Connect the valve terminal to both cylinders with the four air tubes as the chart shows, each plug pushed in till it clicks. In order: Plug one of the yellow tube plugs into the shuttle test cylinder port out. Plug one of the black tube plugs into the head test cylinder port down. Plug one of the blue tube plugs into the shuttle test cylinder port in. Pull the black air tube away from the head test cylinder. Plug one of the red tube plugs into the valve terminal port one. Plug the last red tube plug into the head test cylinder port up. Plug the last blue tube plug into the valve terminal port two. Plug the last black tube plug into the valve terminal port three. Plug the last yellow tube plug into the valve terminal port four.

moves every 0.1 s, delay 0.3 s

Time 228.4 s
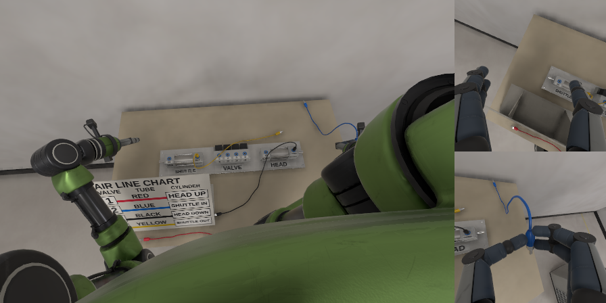C566 R612661334543565563587453488006t500488628i512511631m488511630e535651258 L405661325473587540591510541126t500575645i512426647m488426647e444653231 E481567

R442478532508483507500
R439482529507483508500
R436486526506482508500
R434489524505482508500
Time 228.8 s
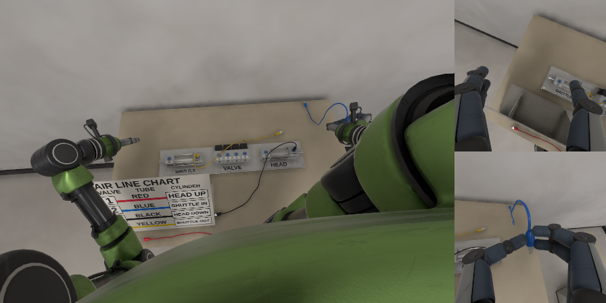C566 R599649347532559574590457495006t500488628i512511631m488511630e539652258 L405661325473587540591510541126t500575645i512426647m488426647e444653231 E481567

R433491521504482508500
R432494518504482508500
R431496515503483509500
R430500513503483508500
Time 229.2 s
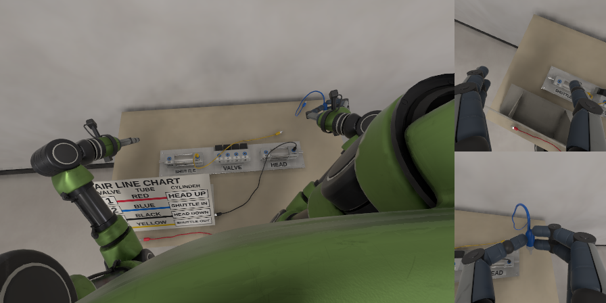C566 R576644358511555583593465511006t500488628i512511631m488511630e542652255 L405661325473587540591510541126t500575645i512426647m488426647e444653231 E481567

R430503511502483508500
R430507509503483508500i500494496m500496498
R430510507503483508500
R430514505502483508500
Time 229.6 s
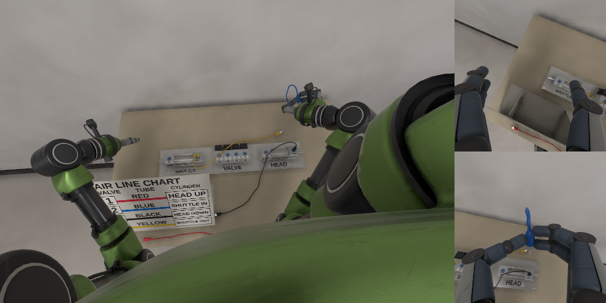C566 R557642362494553585593472525006t500488628i512511631m488511630e543652254 L405661325473587540591510541126t500575645i512426647m488426647e444653231 E481567

R430516504502483508500
R431519502502484508500
R431520501503484507500
R432523498503485507500
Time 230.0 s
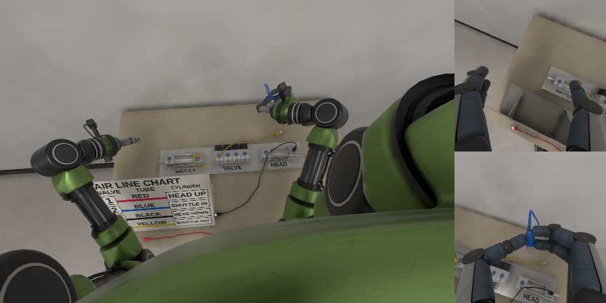C566 R534645366475550583589478540006t500488628i512511631m488511630e546652251 L405661325473587540591510541126t500575645i512426647m488426647e444653231 E481567

R432524496503486507500
R433527493503486507500
R434528490503487507500
R436531487504487507500
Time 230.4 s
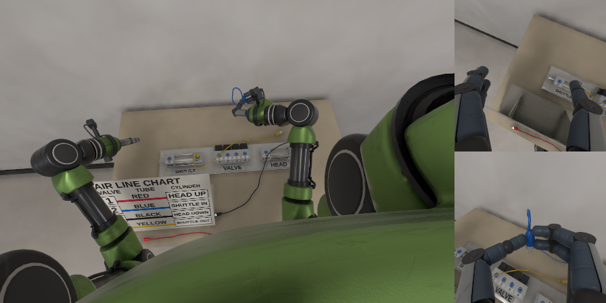C566 R509651366455544578582485556006t500488628i512511631m488511630e550652251 L405661325473587540591510541126t500575645i512426647m488426647e444653231 E481567

R437533485504488507500
R439536483504489507500
R441538481504489507500
R444542479504490507500
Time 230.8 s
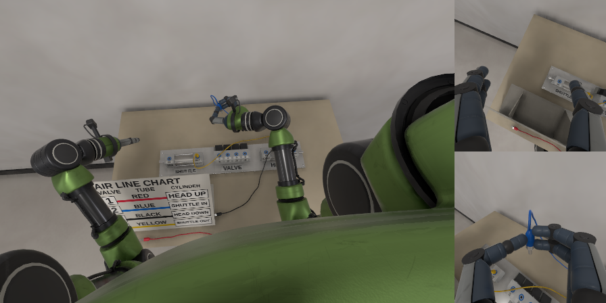C566 R491658364443539573575488565006t500488628i512511631m488511630e552652252 L406661325473587540591510541126t500575645i512426647m488426647e444653231 E481567

R447545478504490507500
R450549477504491506500
R452551477504491506500
R454553476505491505500
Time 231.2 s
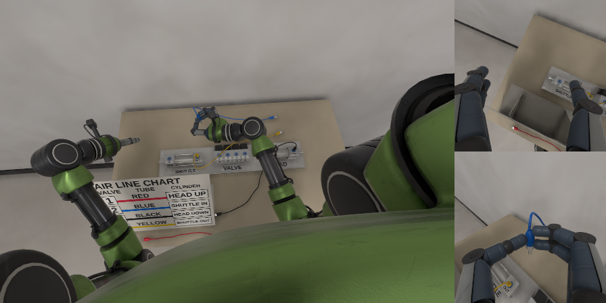C566 R471669359433531567568491573006t500488628i512511631m488511630e554652254 L406661325473587540591510541126t500575645i512426647m488426647e444653231 E481567

R456554476505491505500
R457555475504491504500
R459556475504492504500
R462554476504492504500
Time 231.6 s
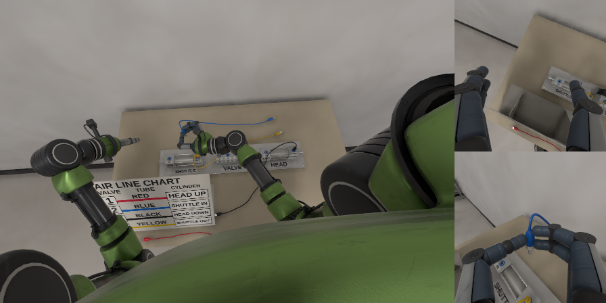C566 R455684352425523561561492579006t500488628i512511631m488511630e553653260 L406661325473587540591510541126t500575645i512426647m488426647e444653231 E481567

R467551478504493504500
R473544481504494504500
R480535485503495503500
R487524490502496502500
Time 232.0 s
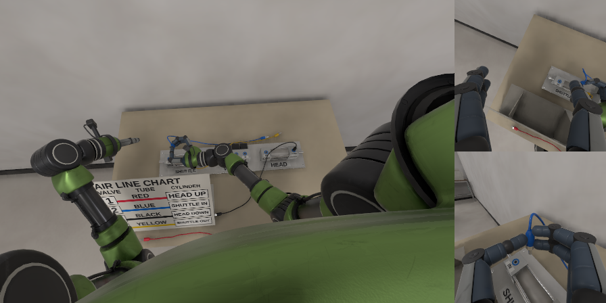C566 R442702344418516555555491583006t500488628i512511631m488511630e547653269 L406661325473587540591510541126t500575645i512426647m488426647e444653231 E481567

R493513494t500505498m500497499
Rt500504498
Rm500498500
Ri500495496
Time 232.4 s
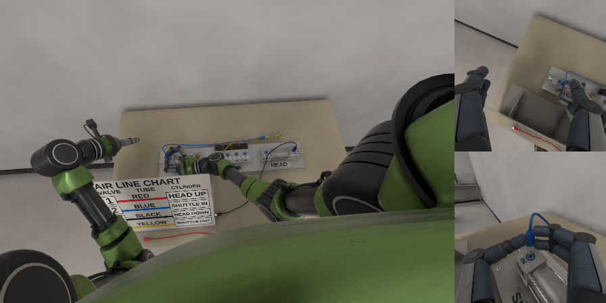C566 R434715339414511551550490586006t500488628i512511631m488511630e536651279 L406661325473587540591510541126t500575645i512426647m488426647e445653231 E481567

hold
hold
hold
hold
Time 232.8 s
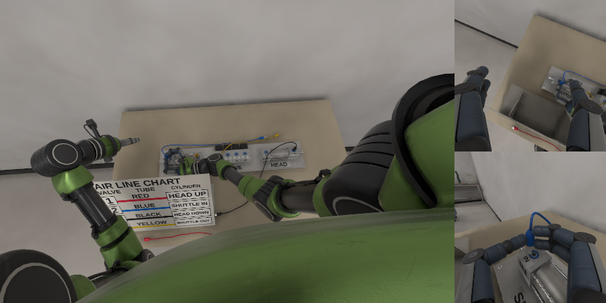C566 R433715339414511550549490586006t500488628i512511631m488511631e535651280 L406661325473587540591510541126t500575645i512426647m488426647e445653231 E481567

R502500499
hold
hold
hold
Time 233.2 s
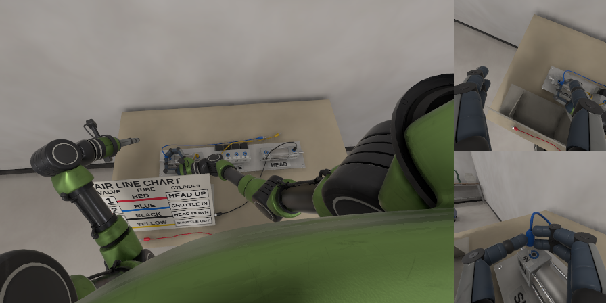C566 R433715339414511550549490586007t500488628i512511630m488511631e535651280 L406661325473587540591510541126t500575645i512426647m488426647e445653231 E481567

R501499500
hold
hold
R501499500501500501500t500506497i500492496m500495498
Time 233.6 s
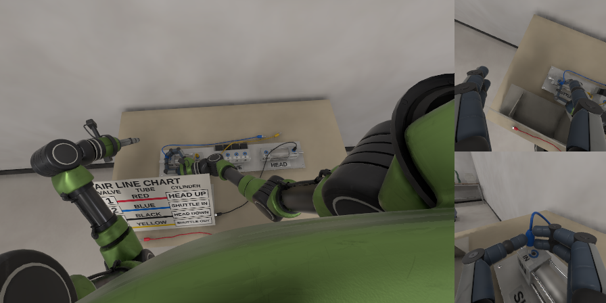C566 R433716339414511550549490587007t500488628i512511630m488511631e536651280 L406661325473587540591510541126t500575645i512426647m488426647e445653231 E481567

R500500502501500502500t500509495i500491494m500493496
R501500505502500504500i500490494
R501500506502500504500
R501501505
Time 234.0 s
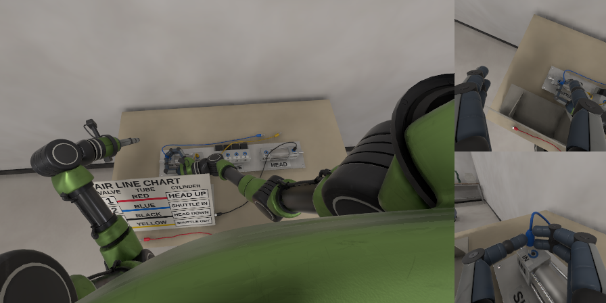C566 R433716339414510550549489586006t500488628i512511631m488511631e535650280 L406661325473587540591510541126t500575645i512426647m488426647e445653231 E481567

R500502502501500502500
R501504500m500493496
R501504500
R501505499
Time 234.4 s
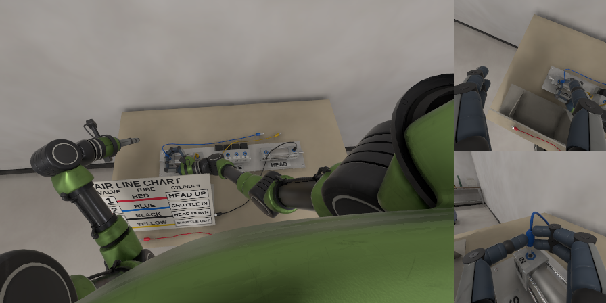C566 R433716341414506550550490586005t500489628i512511631m488511631e533650283 L406661325473587540591510541126t500575645i512426647m488426647e445653231 E481567

R501505499
R500504499
R500503500
R501502499
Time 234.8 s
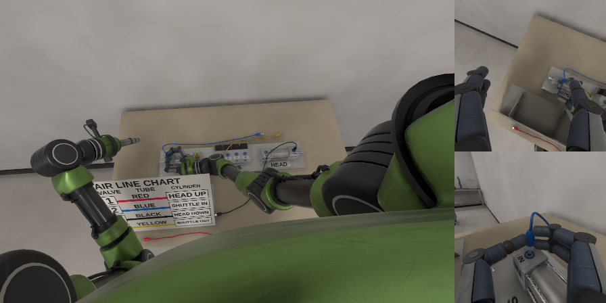C566 R433717341414506550550490586005t500489628i512511631m488511631e530648286 L406661325473587540591510541126t500575645i512426647m488426647e445653231 E481567

R502501499
R503501499
R503501499i500489494
R502502499t500510495i500488493m500491495
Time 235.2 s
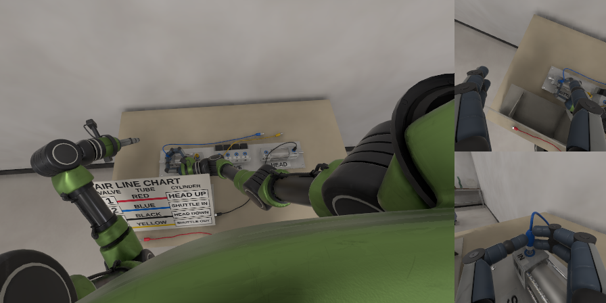C566 R433719341414506550550490586005t500489628i512511631m488511631e529648287 L406661325473587540591510541126t500575645i512426647m488426647e445653231 E481567

R502503499t500511494i500487492m500490495
R501504499t500513492i500488493m500489493
R501505499i500487493m500488493
R501505499
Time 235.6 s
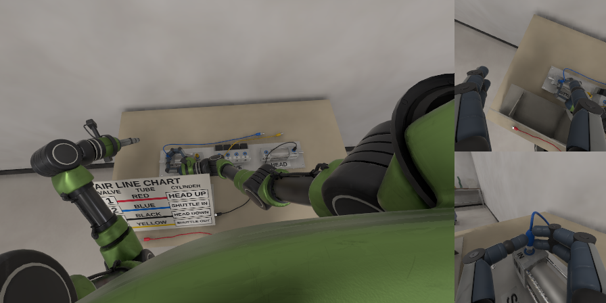C566 R434719341414506550550490586005t500489627i512511631m488511631e529648288 L406661325473587540591510541126t500575645i512426647m488426647e445653231 E481567

R502506499i500487492
R502507499
R502507499
hold
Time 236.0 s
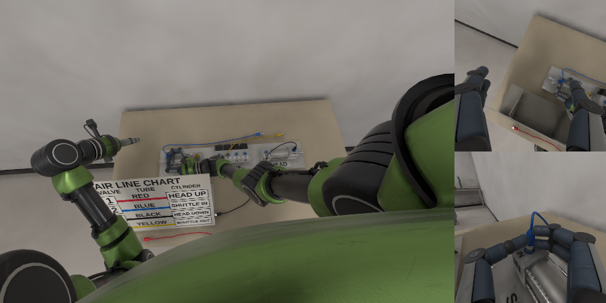C566 R433720341414505550550490586004t500490627i512511632m488511631e526646290 L406661325473587540591510541126t500575645i512426647m488426647e445653231 E481567

R501500500
R501497500
hold
hold
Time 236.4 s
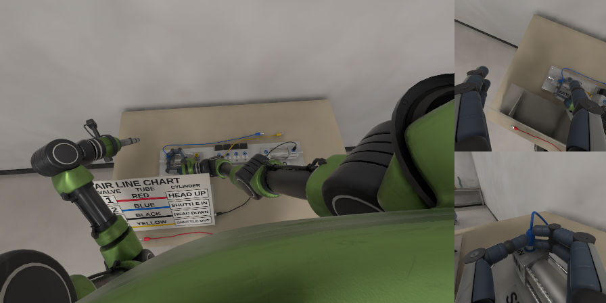C566 R433721342414505550550490586004t500490627i512511632m488511631e522644295 L405661325473587540591510541126t500575645i512426647m488426647e444653232 E481567

hold
hold
hold
hold
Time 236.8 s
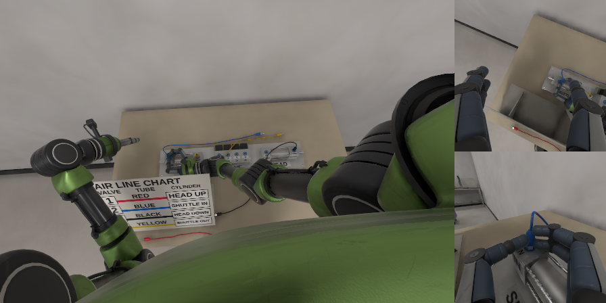C566 R434721341414506550550490586004t500490627i512511632m488511631e526646291 L406661325473587540591510541126t500575645i512426647m488426647e445653231 E481567

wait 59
R502498499
R503498499t500508495i500492494m500492495
R506497497t500498499i500501497m500501497
R510497495t500490502i500508499m500508499
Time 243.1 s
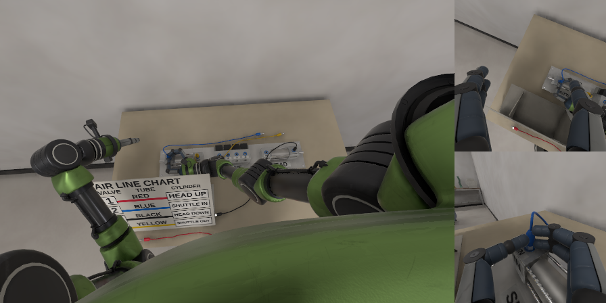C566 R434721341414506550550490586004t500490627i512511632m488511631e526646291 L406661324473587540591509541126t500575645i512426647m488426647e445653231 E481567

R517494491498500497500t500489503i500509500m500509500
R524490487497500495500i500508501
R528481486495500492500
R529469488494500490500t500499500
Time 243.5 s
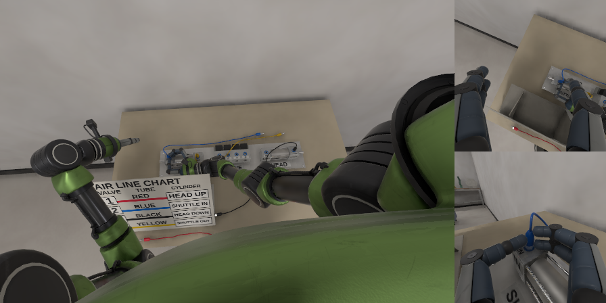C566 R436720340414506550550490586017t500483628i512516630m488516630e530648287 L406661324473587540591509541126t500575645i512426647m488426647e445653231 E481567

R528460491494500488500
R523458494497497487500
R517462497502494487500
R512466500506490486500
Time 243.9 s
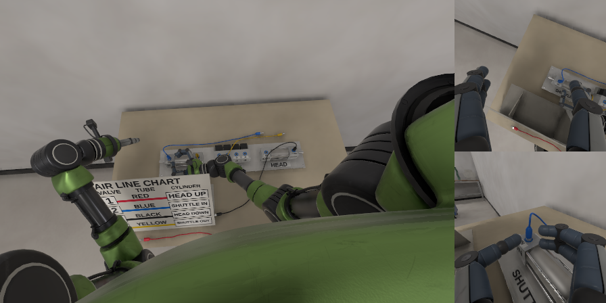C566 R444713336415518549548490587024t500479629i512520631m488520631e546653270 L406661325473587540591509541126t500575645i512426647m488426647e444653231 E481567

R511470501509488485500
R514473502510486484500
R519476502511486484500
R526480502511486483500
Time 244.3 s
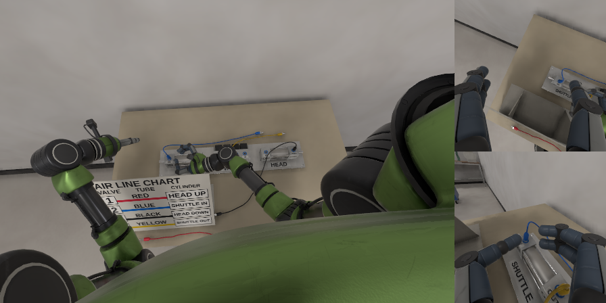C566 R448703336415528544540482590024t500479629i512520631m488520631e551653263 L405661325473587540591510541126t500575645i512426647m488426647e444653231 E481567

R532485501511487483500
R538489501511487483500
R541493500510487483500t500499500
R543496500510487482500
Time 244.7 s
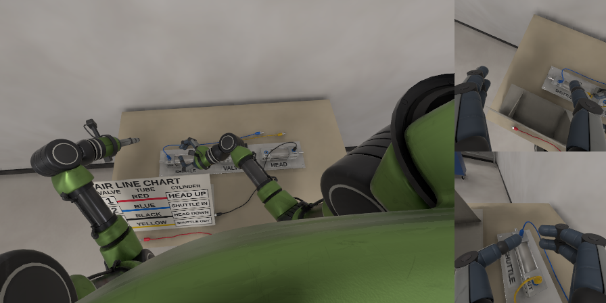C566 R456696336415540534519464591024t500479629i512520631m488520631e552653261 L406661325473587540591510541126t500575645i512426647m488426647e444653231 E481567

R544497500511487482500
R546499499511487482500
R546501498511487482500
R546504496510487482500
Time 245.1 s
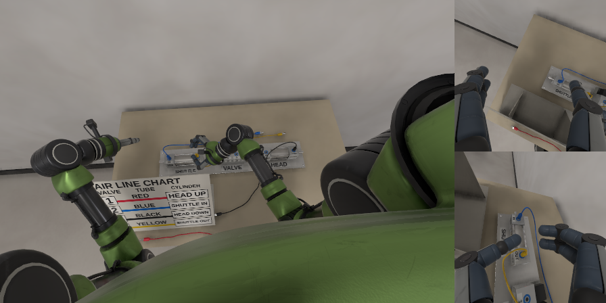C566 R467694336419551528501453588025t500478629i512520631m488520631e553653260 L406661325473587540591510541126t500575645i512426647m488426647e444653231 E481567

R545506495510487482500
R544509493510487482500
R543512492510487482500
R542516490510487482500
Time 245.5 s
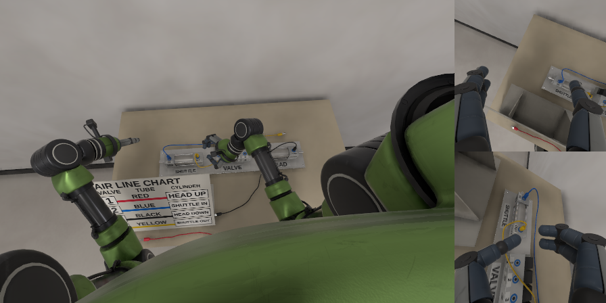C566 R483696336427564524477445580025t500478629i512520631m488520631e553652257 L406661325473587540591510541126t500575645i512426647m488426647e444653231 E481567

R541519489510486482500
R540520489509486481500
R539521489508486480500
R539520490507487480500
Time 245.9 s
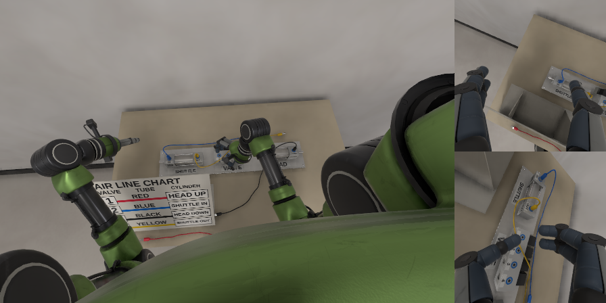C566 R495699334436574522458443571025t500478629i512520631m488520631e554652254 L406661325473587540591510541126t500575645i512426647m488426647e444653231 E481567

R539520490506487480500
R539520490506487480500
R539520490506486480500
R538520490506486480500
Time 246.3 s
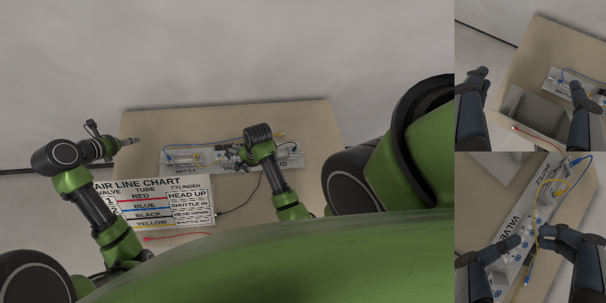C566 R510707330451585520435449556025t500478629i512520631m488520631e556651248 L405661325473587540591510541126t500575645i512426647m488426647e444653231 E481567

R538520490506486480500
R538521491506487480500
R537521491505486480500
R535522492505486481500
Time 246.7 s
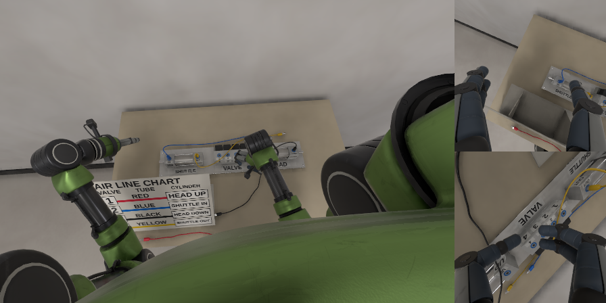C566 R521713328465592519420460544025t500478629i512520631m488520631e557650245 L405661325473587540591510541126t500575645i512426647m488426647e444653231 E481567

R533522493505486481500
R529522494505487482500
R525521496505488484500
R518518497504490487500
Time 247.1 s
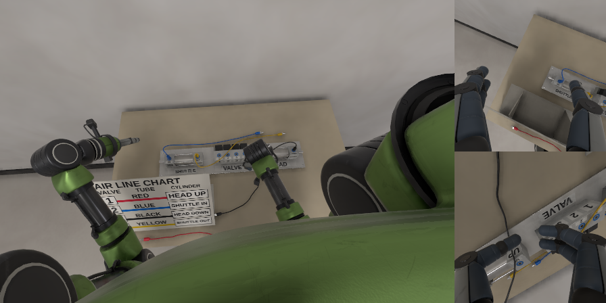C566 R532720326481596520407476529025t500478629i512520631m488520631e560649242 L405661325473587540591510541126t500575645i512426647m488426647e444653231 E481567

R513515497503492489500
R507509498502494493500
hold
hold
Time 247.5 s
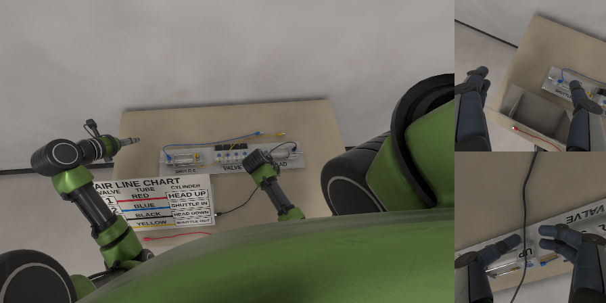C566 R540726325495597523402491516025t500478629i512520631m488520631e562648240 L405661325473587540591510541126t500575645i512426647m488426647e444653231 E481567

R501500499
hold
hold
hold
R501511502500501500500
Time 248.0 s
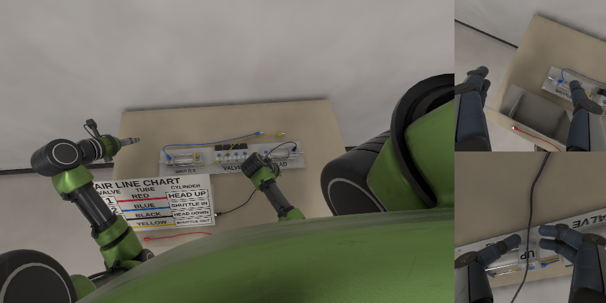C566 R541728324499597524401496512025t500478629i512520631m488520631e563648240 L405661325473587540591510541126t500575645i512426647m488426647e444653231 E481567

R501522504
R501529504
R501528502
R501522501
R501517499t500504500i500496500m500496500
